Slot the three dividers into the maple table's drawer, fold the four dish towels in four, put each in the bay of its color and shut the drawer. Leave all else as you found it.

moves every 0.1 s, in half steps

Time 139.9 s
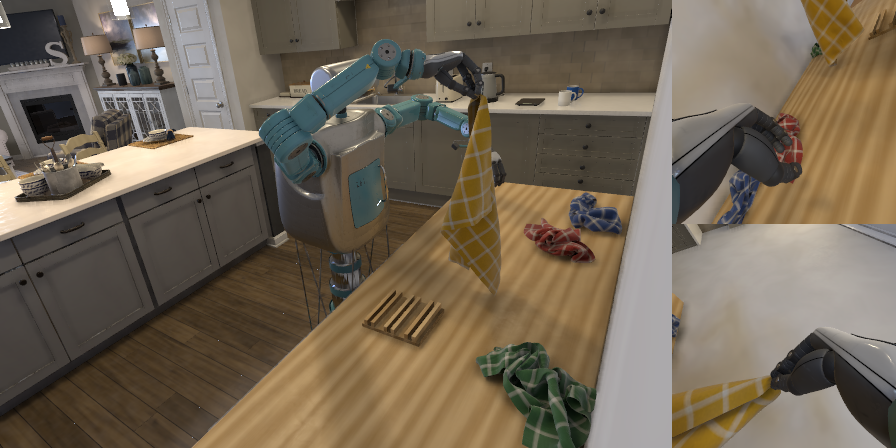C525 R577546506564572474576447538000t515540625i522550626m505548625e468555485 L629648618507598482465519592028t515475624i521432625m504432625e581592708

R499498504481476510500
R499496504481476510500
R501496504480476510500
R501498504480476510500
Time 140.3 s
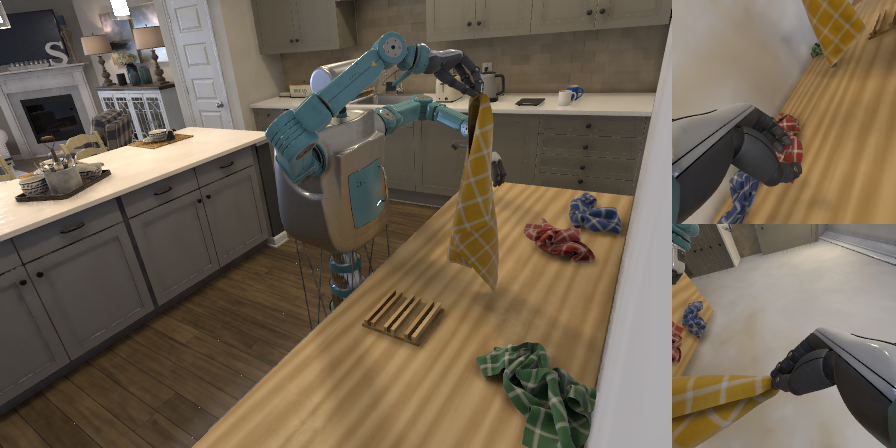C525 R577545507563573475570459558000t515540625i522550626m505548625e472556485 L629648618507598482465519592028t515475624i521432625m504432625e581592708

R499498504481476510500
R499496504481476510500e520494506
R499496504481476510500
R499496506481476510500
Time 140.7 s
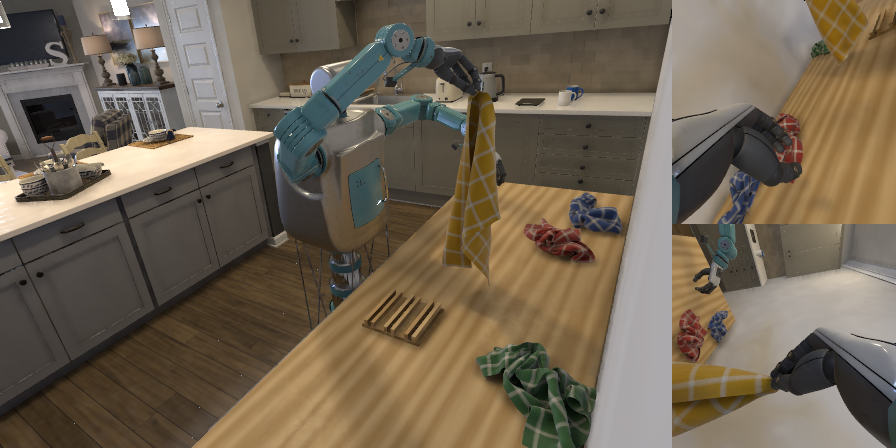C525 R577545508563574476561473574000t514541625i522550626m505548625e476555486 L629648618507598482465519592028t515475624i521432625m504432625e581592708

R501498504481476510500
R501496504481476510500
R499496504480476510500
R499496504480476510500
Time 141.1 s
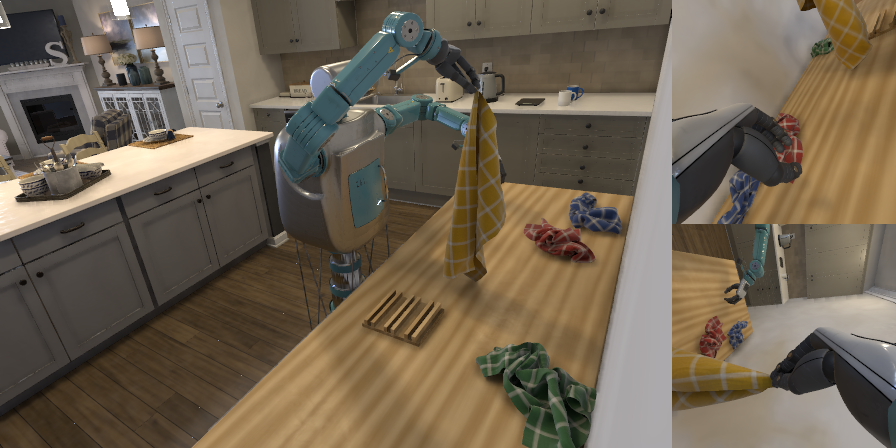C525 R576544509562575477547488587000t514543624i522548625m505548625e483554488 L629648618507598482465519592028t515475624i521432625m504432625e581592708

R501496504481476510500
R501498504481478510500
R499498504483480509500
R499496504487484507500
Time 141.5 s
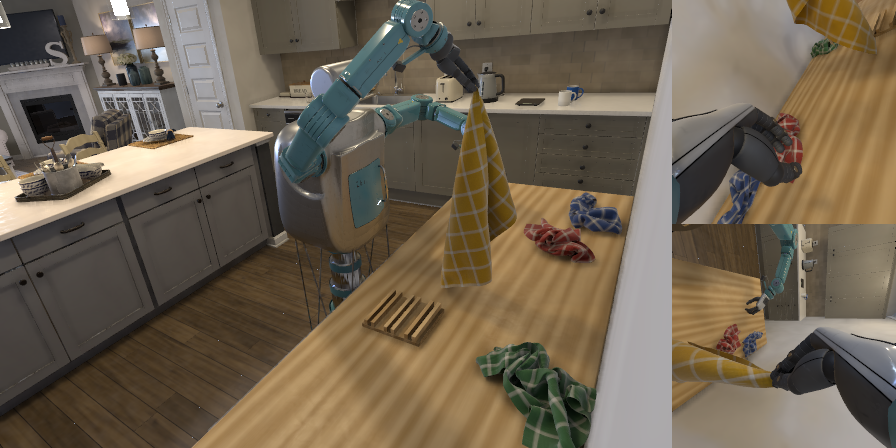C525 R576544510560576477533502594000t514543624i522548625m505548625e489551492 L629648618507598482465519592028t515475624i521432625m504432625e581592708

R500498502493490503500
R500498500496496501500
hold
hold
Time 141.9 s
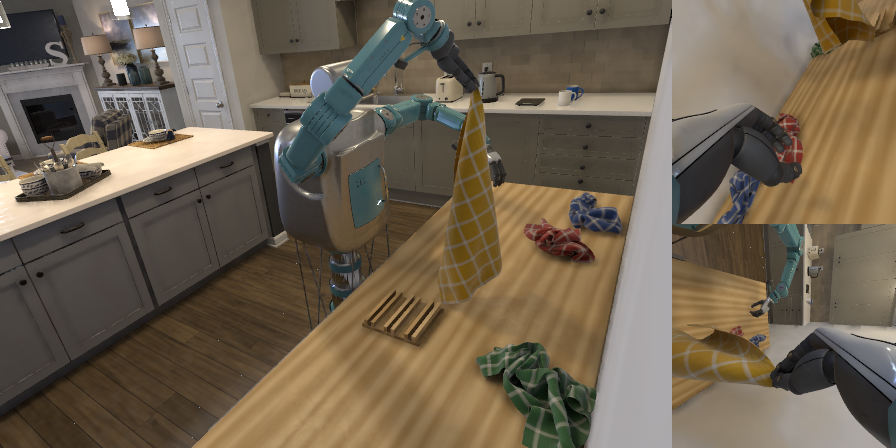C525 R576543510560576477530505595000t514543624i522548625m505548625e491550494 L629648618507598482465519592028t515475624i521432625m504432625e581592708

hold
hold
hold
hold
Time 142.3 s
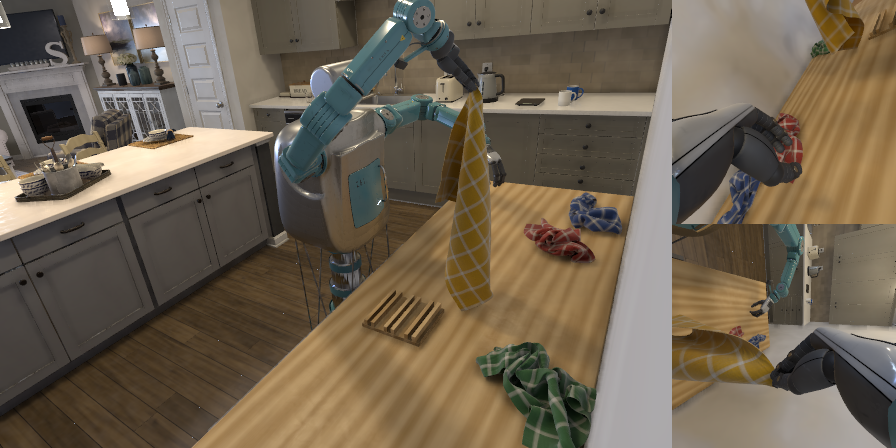C525 R576543510560576477530505595000t514543624i522548625m505548625e491550494 L629648618507598482465519592028t515475624i521432625m504432625e581592708

hold
hold
hold
hold
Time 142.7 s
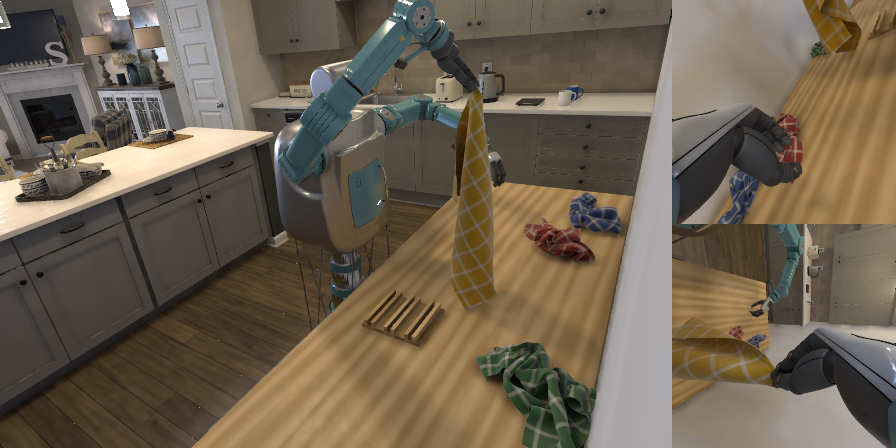C525 R576543510560576477530505595000t514543624i522548625m505548625e491550494 L629648618507598482465519592028t515475624i521432625m504432625e581592708

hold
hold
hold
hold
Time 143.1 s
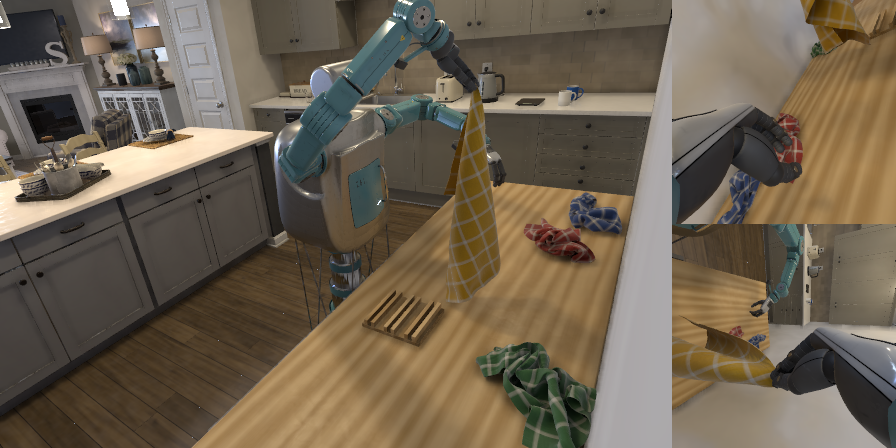C525 R576543510560576477530505595000t514543624i522548625m505548625e491550494 L629648618507598482465519592028t515475624i521432625m504432625e581592708

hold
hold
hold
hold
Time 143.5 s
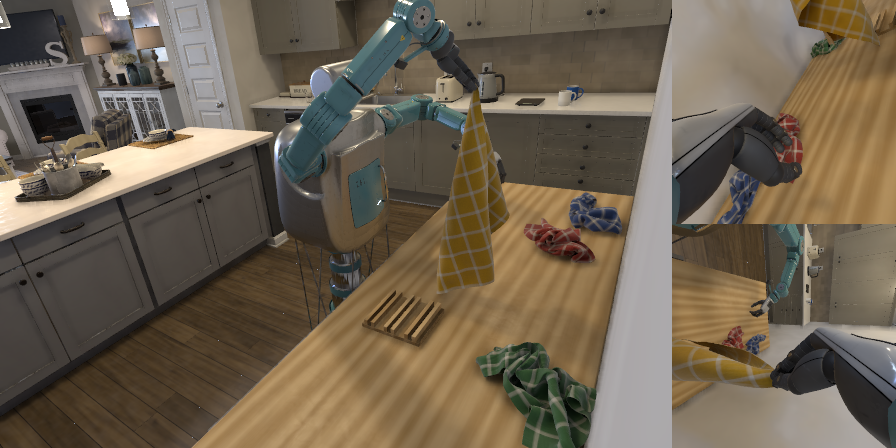C525 R576543510560576477530505595000t514543624i522548625m505548625e491550494 L629648618507598482465519592028t515475624i521432625m504432625e581592708

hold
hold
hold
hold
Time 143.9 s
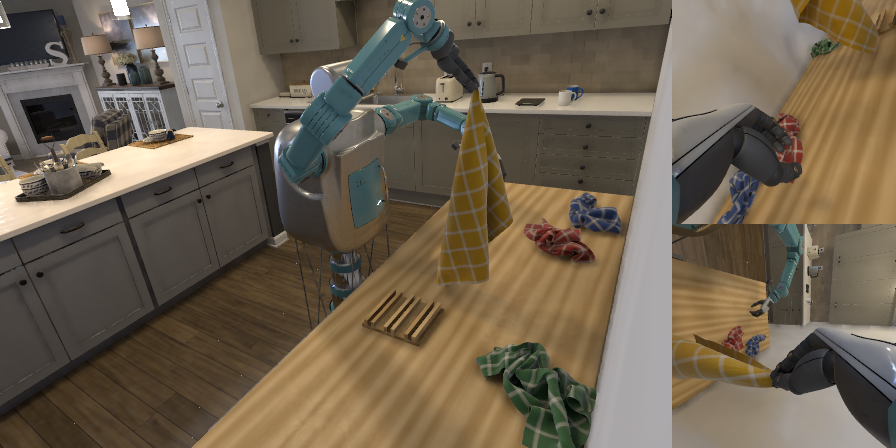C525 R576543510560576477530505595000t514543624i522548625m505548625e491550494 L629648618507598482465519592028t515475624i521432625m504432625e581592708

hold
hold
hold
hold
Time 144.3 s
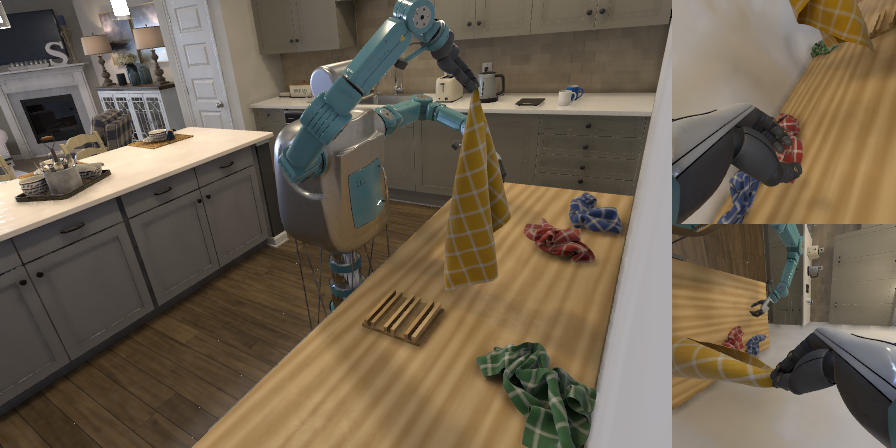C525 R576543510560576477530505595000t514543624i522548625m505548625e491550494 L629648618507598482465519592028t515475624i521432625m504432625e581592708

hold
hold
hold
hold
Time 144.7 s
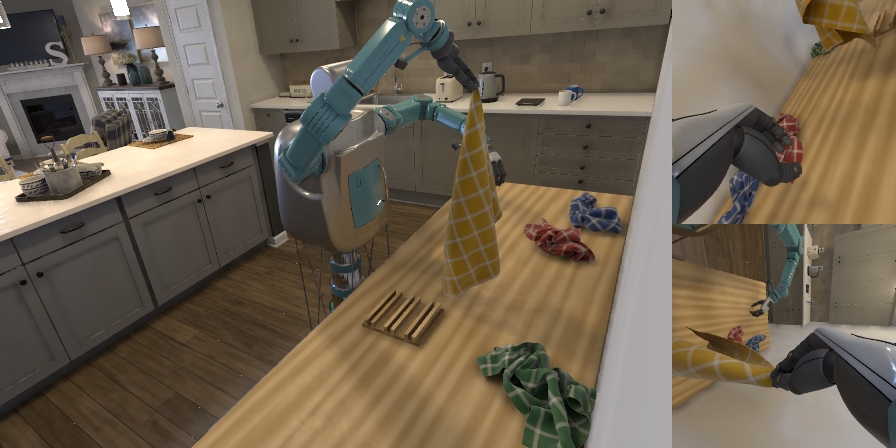C525 R576543510560576477530505595000t514543624i522548625m505548625e491550494 L629648618507598482465519592028t515475624i521432625m504432625e581592708

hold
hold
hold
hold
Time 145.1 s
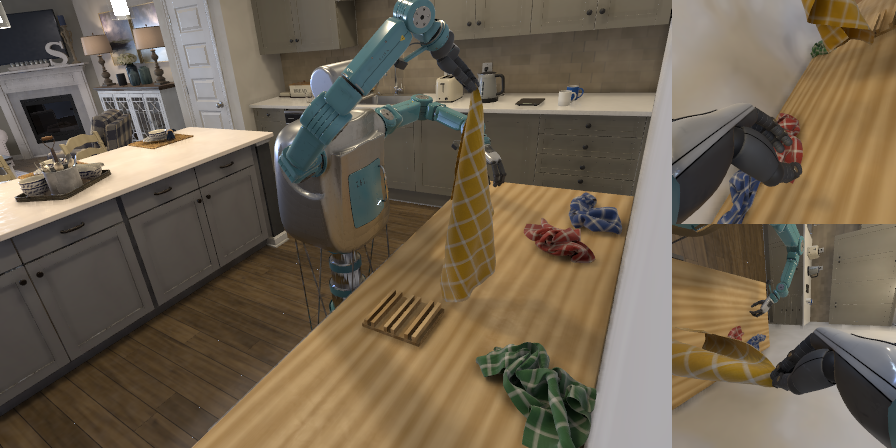C525 R576543510560576477530505595000t514543624i522548625m505548625e491550494 L629648618507598482465519592028t515475624i521432625m504432625e581592708

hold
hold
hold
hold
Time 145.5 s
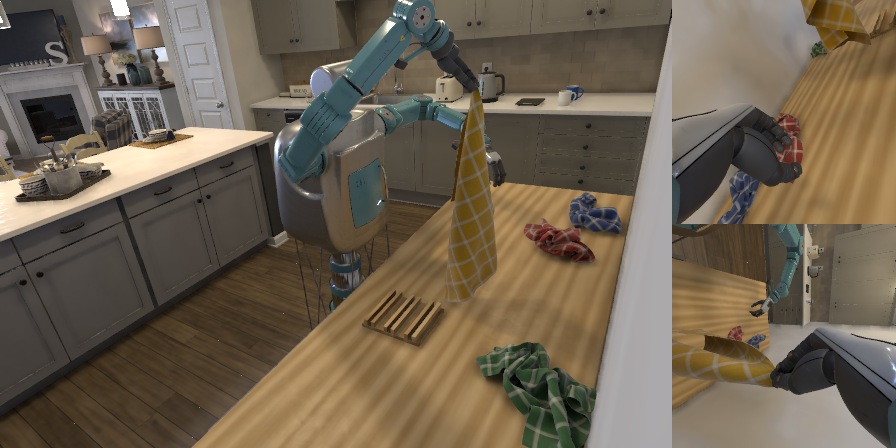C525 R576543510560576477530505595000t514543624i522548625m505548625e491550494 L629648618507598482465519592028t515475624i521432625m504432625e581592708

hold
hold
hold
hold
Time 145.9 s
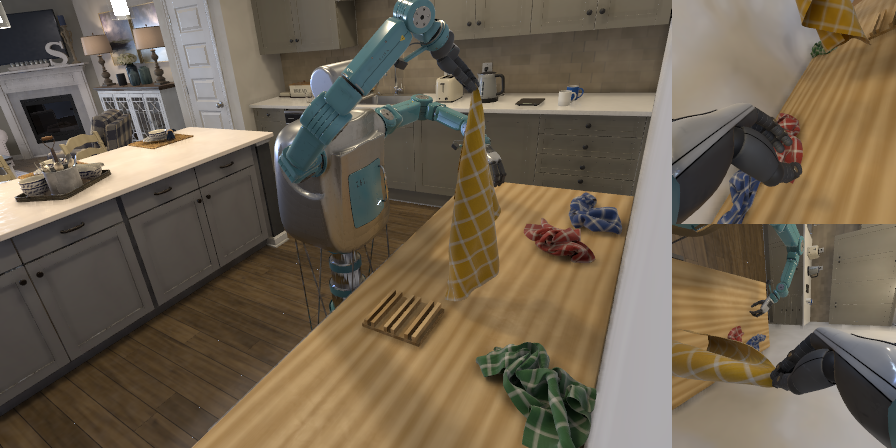C525 R576543510560576477530505595000t514543624i522548625m505548625e491550494 L629648618507598482465519592028t515475624i521432625m504432625e581592708

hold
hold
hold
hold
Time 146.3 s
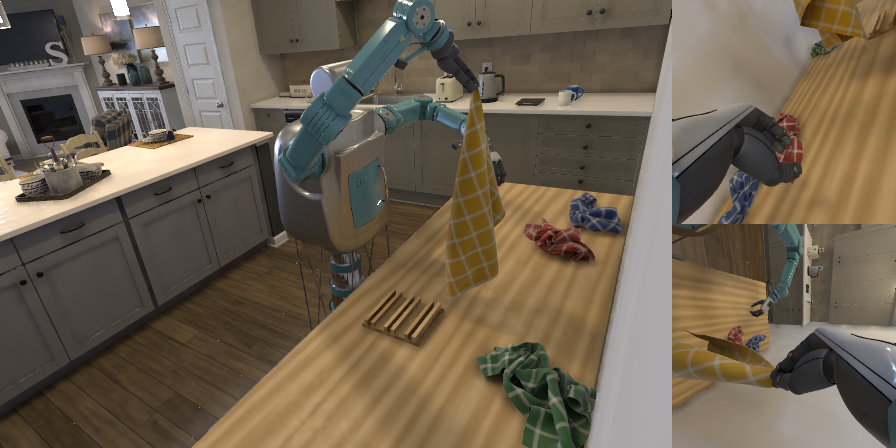C525 R576543510560576477530505595000t514543624i522548625m505548625e491550494 L629648618507598482465519592028t515475624i521432625m504432625e581592708

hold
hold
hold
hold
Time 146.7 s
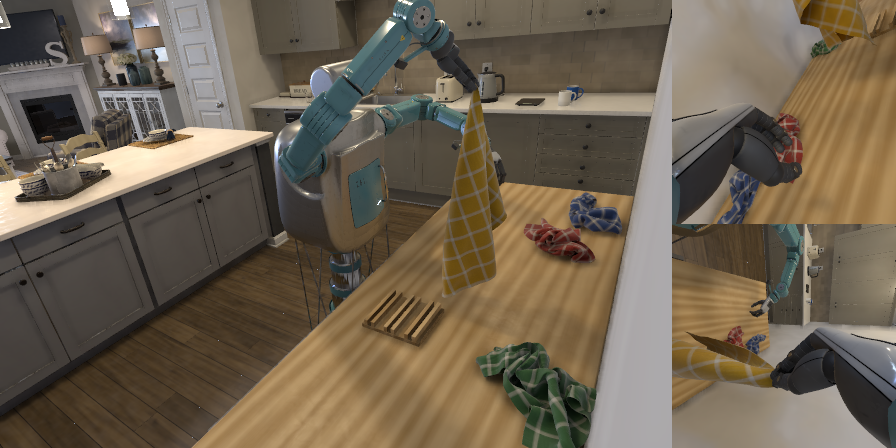C525 R576543510560576477530505595000t514543624i522548625m505548625e491550494 L629648618507598482465519592028t515475624i521432625m504432625e581592708

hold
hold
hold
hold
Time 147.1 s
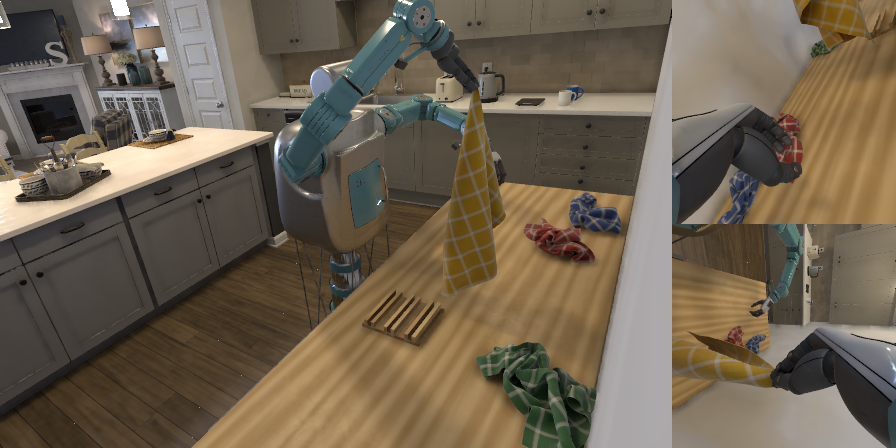C525 R576543510560576477530505595000t514543624i522548625m505548625e491550494 L629648618507598482465519592028t515475624i521432625m504432625e581592708

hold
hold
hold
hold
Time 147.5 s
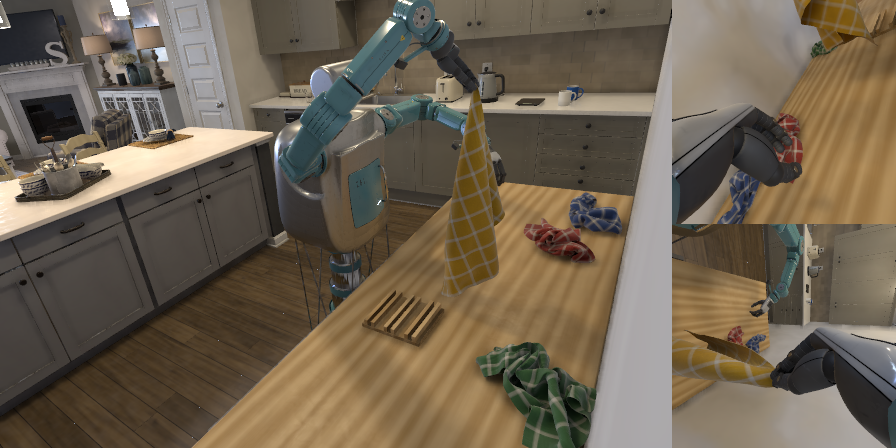C525 R576543510560576477530505595000t514543624i522548625m505548625e491550494 L629648618507598482465519592028t515475624i521432625m504432625e581592708

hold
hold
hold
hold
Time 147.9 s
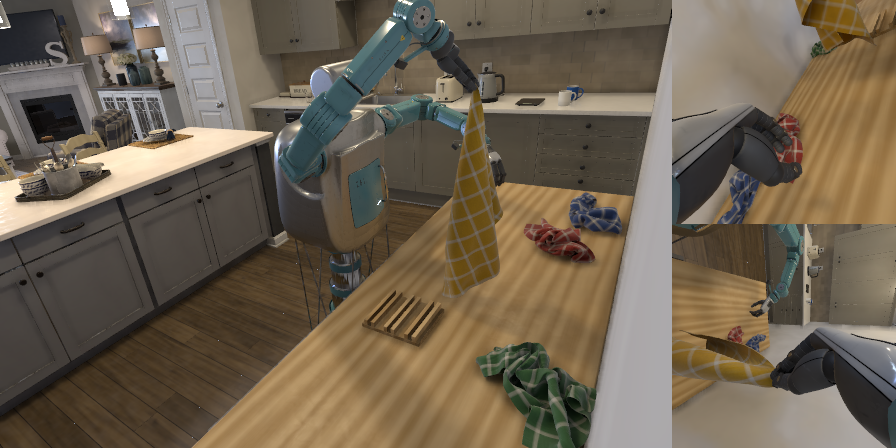C525 R576543510560576477530505595000t514543624i522548625m505548625e491550494 L629648618507598482465519592028t515475624i521432625m504432625e581592708

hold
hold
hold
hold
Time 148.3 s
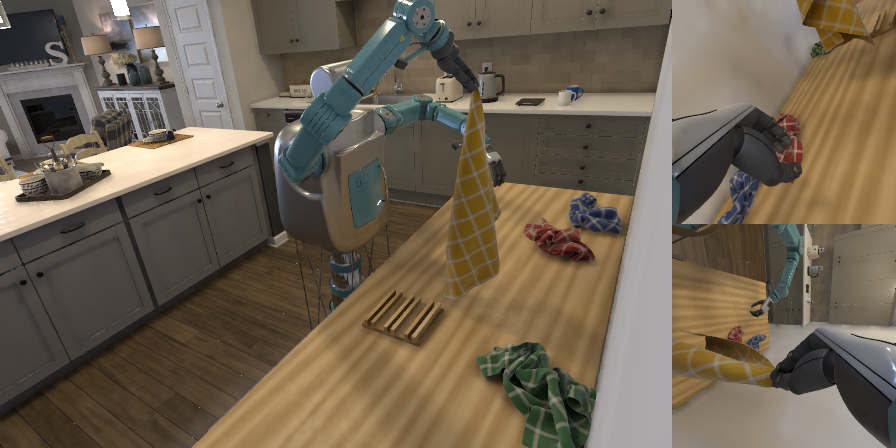C525 R576543510560576477530505595000t514543624i522548625m505548625e491550494 L629648618507598482465519592028t515475624i521432625m504432625e581592708

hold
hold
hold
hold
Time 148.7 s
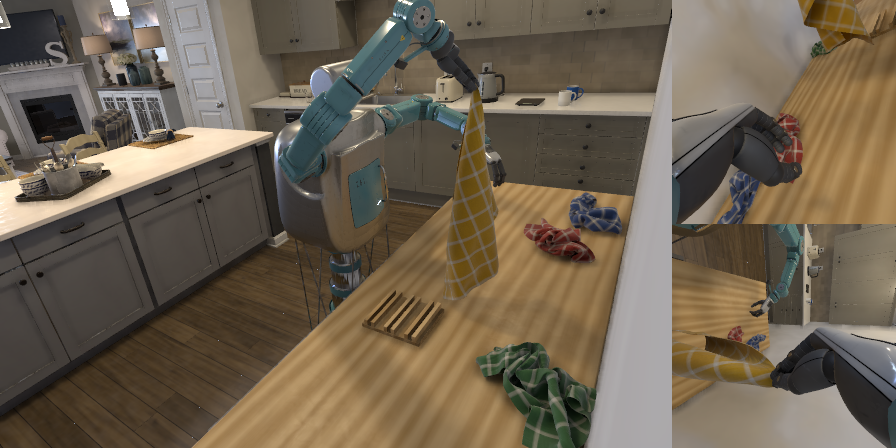C525 R576543510560576477530505595000t514543624i522548625m505548625e491550494 L629648618507598482465519592028t515475624i521432625m504432625e581592708

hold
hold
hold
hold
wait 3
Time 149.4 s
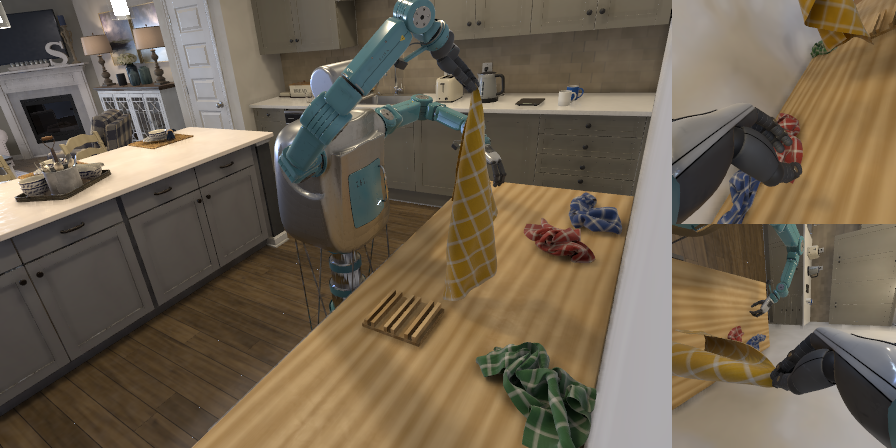C525 R576543510560576477530505595000t514543624i522548625m505548625e491550494 L629648618507598482465519592028t515475624i521432625m504432625e581592708

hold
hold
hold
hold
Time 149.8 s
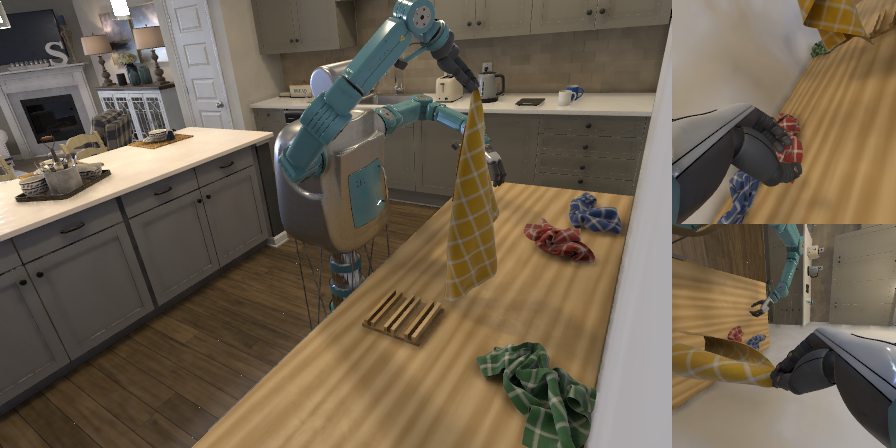C525 R576543510560576477530505595000t514543624i522548625m505548625e491550494 L629648618507598482465519592028t515475624i521432625m504432625e581592708

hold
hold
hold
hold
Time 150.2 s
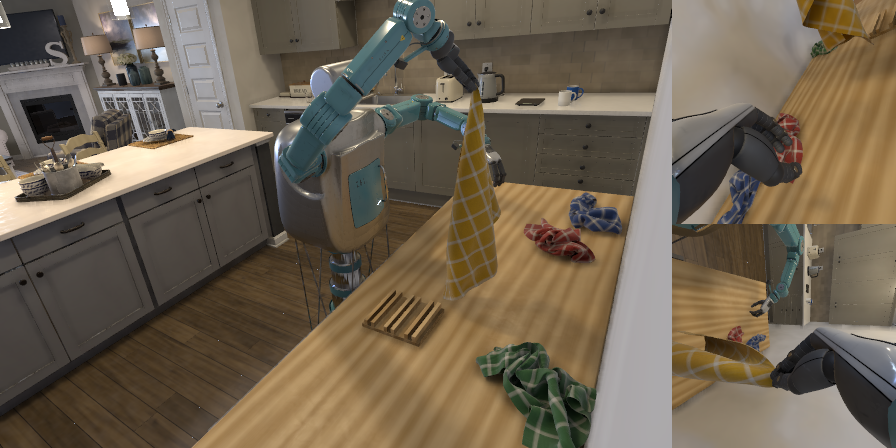C525 R576543510560576477530505595000t514543624i522548625m505548625e491550494 L629648618507598482465519592028t515475624i521432625m504432625e581592708

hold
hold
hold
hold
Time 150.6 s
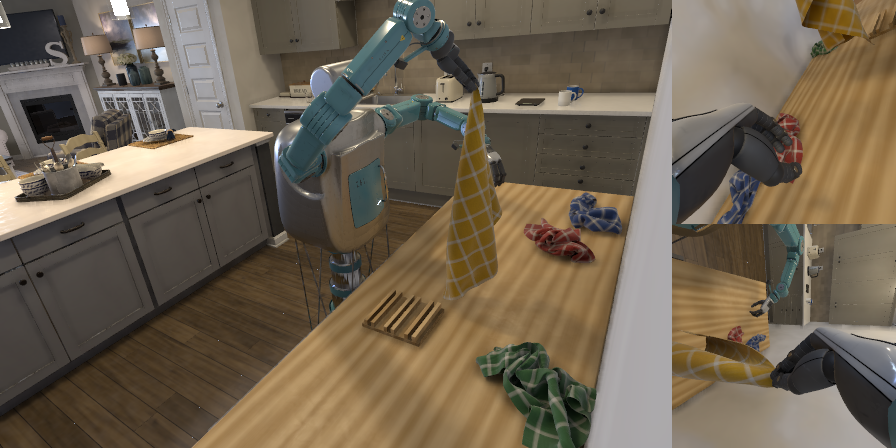C525 R576543510560576477530505595000t514543624i522548625m505548625e491550494 L629648618507598482465519592028t515475624i521432625m504432625e581592708

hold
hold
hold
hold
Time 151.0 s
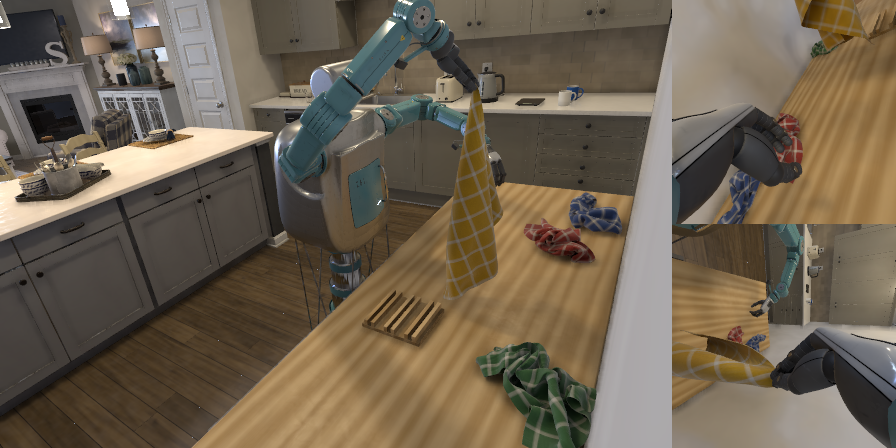C525 R576543510560576477530505595000t514543624i522548625m505548625e491550494 L629648618507598482465519592028t515475624i521432625m504432625e581592708

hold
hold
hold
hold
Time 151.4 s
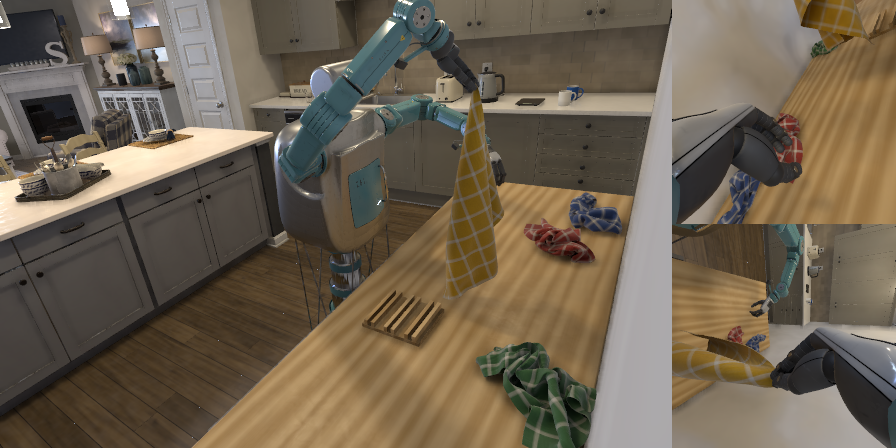C525 R576543510560576477530505595000t514543624i522548625m505548625e491550494 L629648618507598482465519592028t515475624i521432625m504432625e581592708

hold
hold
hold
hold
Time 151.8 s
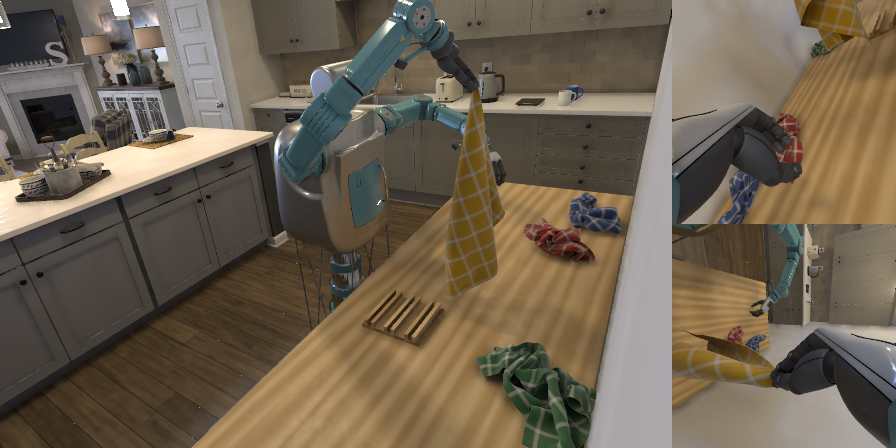C525 R576543510560576477530505595000t514543624i522548625m505548625e491550494 L629648618507598482465519592028t515475624i521432625m504432625e581592708

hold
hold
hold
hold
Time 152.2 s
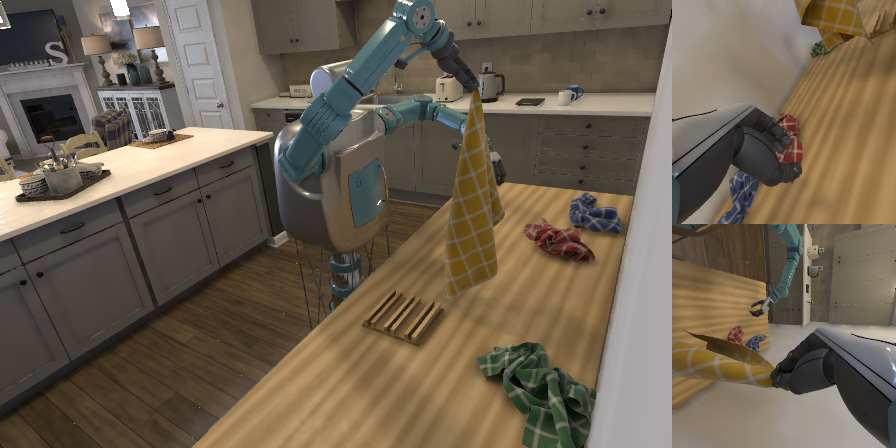C525 R576543510560576477530505595000t514543624i522548625m505548625e491550494 L629648618507598482465519592028t515475624i521432625m504432625e581592708

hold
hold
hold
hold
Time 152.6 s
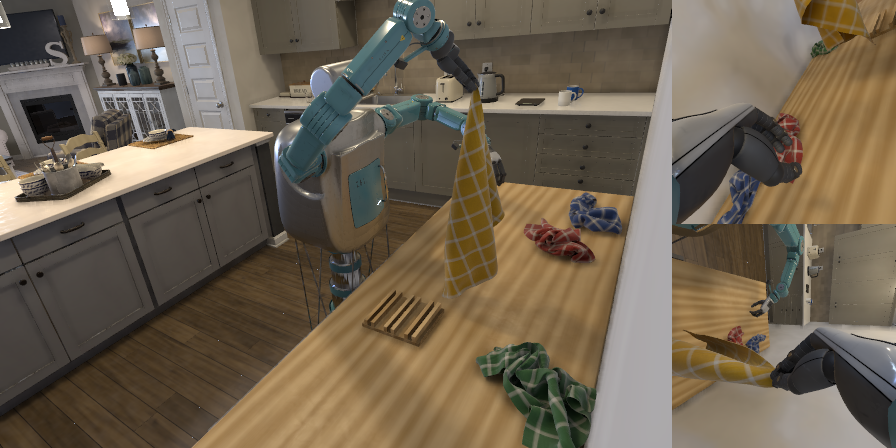C525 R576543510560576477530505595000t514543624i522548625m505548625e491550494 L629648618507598482465519592028t515475624i521432625m504432625e581592708

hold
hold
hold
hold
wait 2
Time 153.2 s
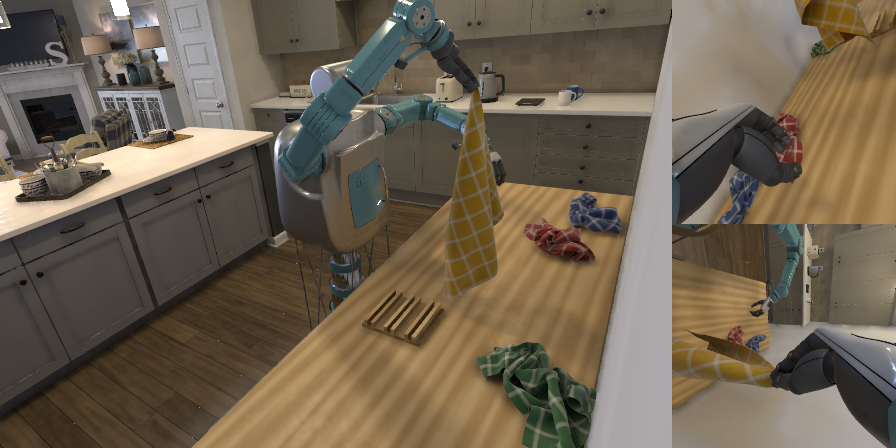C525 R576543510560576477530505595000t514543624i522548625m505548625e491550494 L629648618507598482465519592028t515475624i521432625m504432625e581592708

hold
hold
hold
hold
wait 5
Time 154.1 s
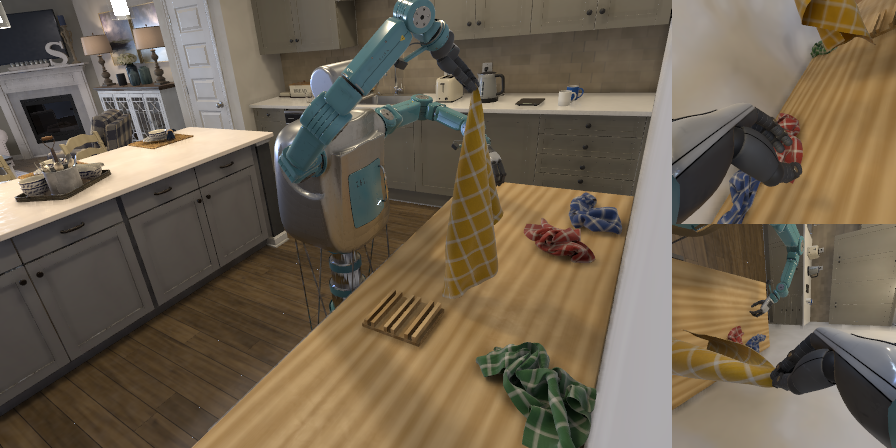C525 R576543510560576477530505595000t514543624i522548625m505548625e491550494 L629648618507598482465519592028t515475624i521432625m504432625e581592708

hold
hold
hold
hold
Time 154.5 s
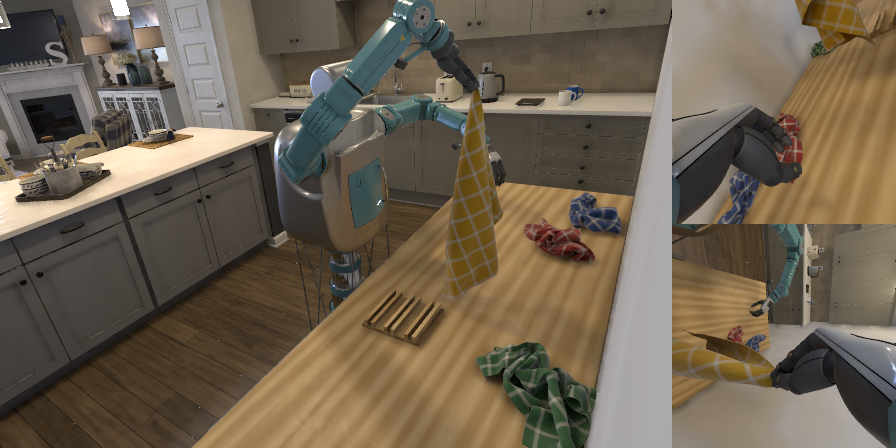C525 R576543510560576477530505595000t514543624i522548625m505548625e491550494 L629648618507598482465519592028t515475624i521432625m504432625e581592708

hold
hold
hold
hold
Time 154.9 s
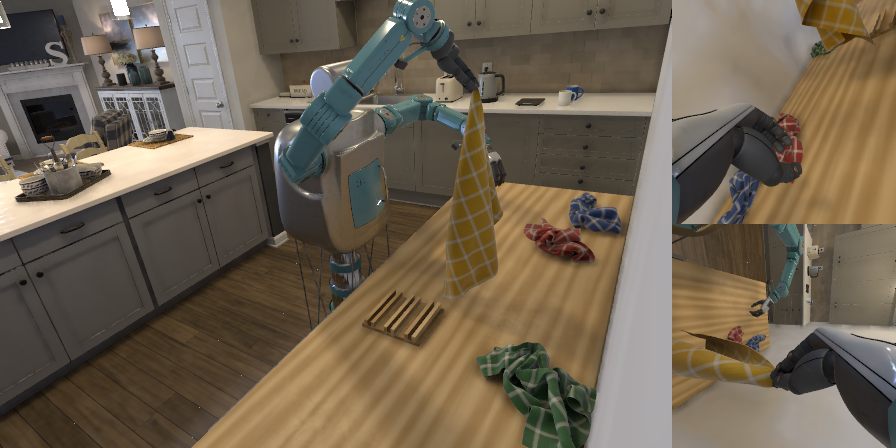C525 R576543510560576477530505595000t514543624i522548625m505548625e491550494 L629648618507598482465519592028t515475624i521432625m504432625e581592708

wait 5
R500500500500502500500 L497498494498498500500t500502500i500498500m500498500
R502500502500504500500 L496496489494494503500t500507500i500492500m500493500
R506500501500510500500 L492492479489490506500t500511500i500489500m500489500
R509500502500514500500e495488507 L488488470485486507500
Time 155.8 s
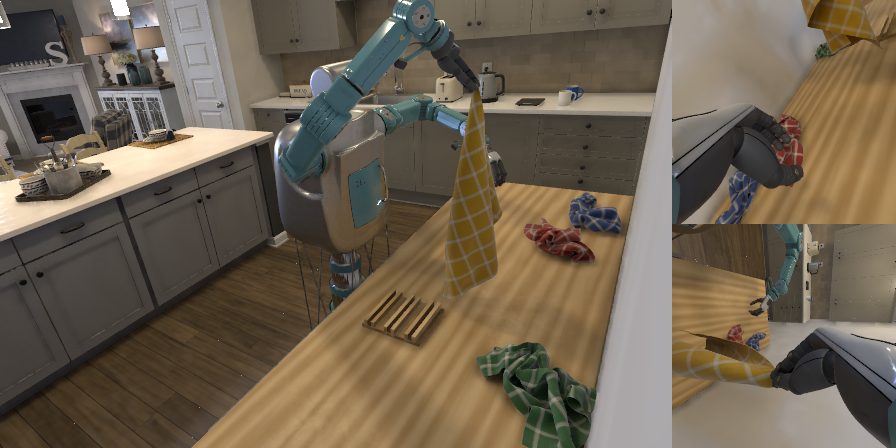C525 R577543510559576475534505594000t514543624i522548625m505548625e491550494 L628647615505597478461522589040t515481624i521425625m504426625e581592708

R511500502500516500500 L485488464481484510500
R511500502500516500500 L485486462480482510500
R511500502500518500500 L485486462480482510500
R511500504500518500500 L484486460481482510500
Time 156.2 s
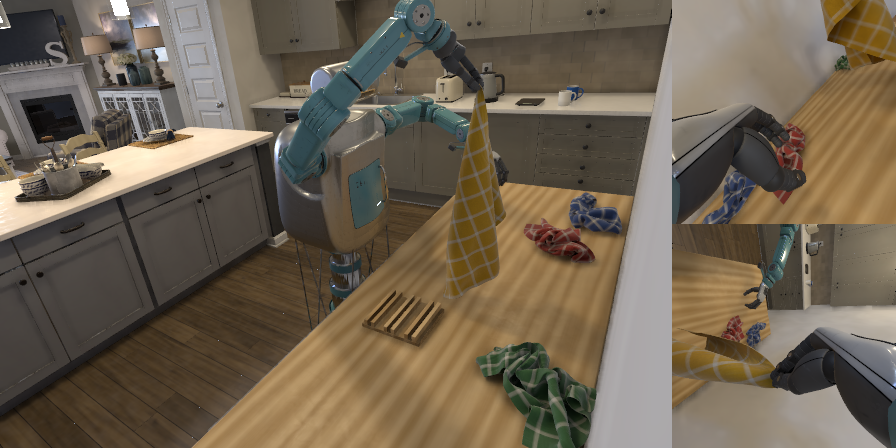C525 R579543510556577468545505589000t514543624i522548625m505548625e490548496 L624644607502594465448531580050t515486624i521421625m504421625e582594708

R511498504500518500500 L484486460481482510500
R511500502500518500500 L485486462480482510500
R511500502500516500500 L485486462480482512500
R511500502500516498500 L482486461480480512500
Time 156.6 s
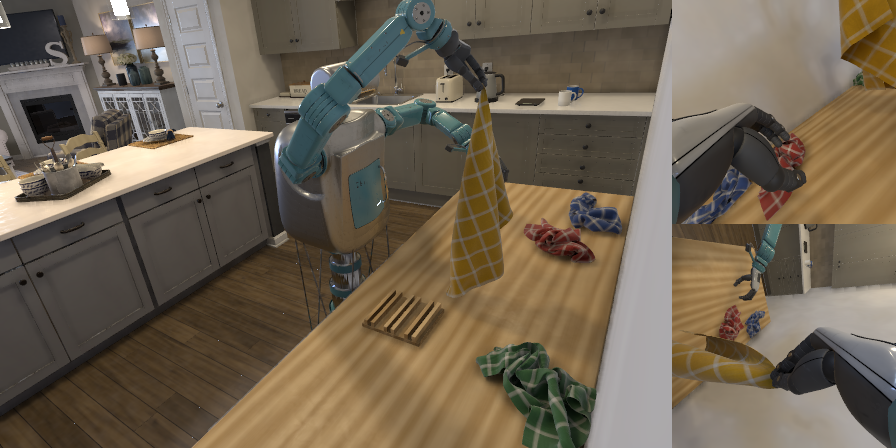C525 R581543510551577461556505583000t514543624i522548625m505548625e491546497 L621641598500588453436536568050t515486624i521421625m504421625e584597706

R511498502500518498500 L484486460480480510500
R511498502500518500500 L485488462480482510500
R511500502500518500500 L485486462480482510500
R511500504500518500500 L484486460481482510500
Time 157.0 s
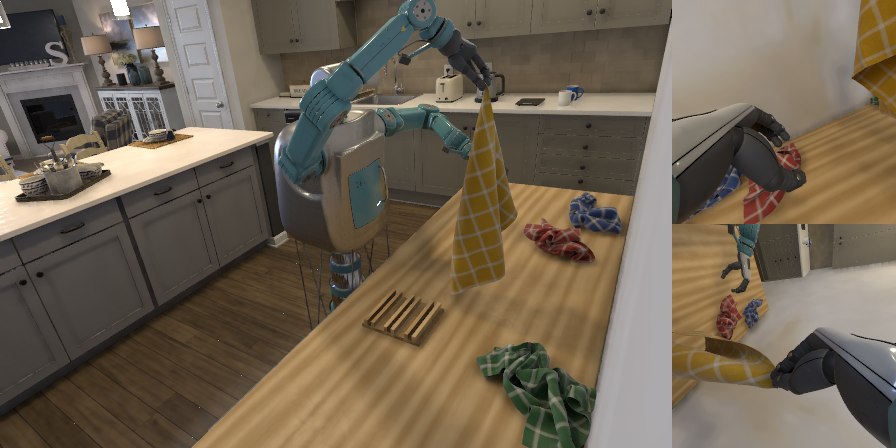C525 R583543510545577454567505574000t514543624i522548625m505548625e491544499 L617638589501580441425540552050t515486624i521421625m504421625e587602702

R511500502498518500500 L484488460481480510500
R511500502498518500500e501484516 L482488461480480510500
R511500504500516500500e503484516 L482488461480482510500
R511498502500516498500e505488515 L482486461481482510500
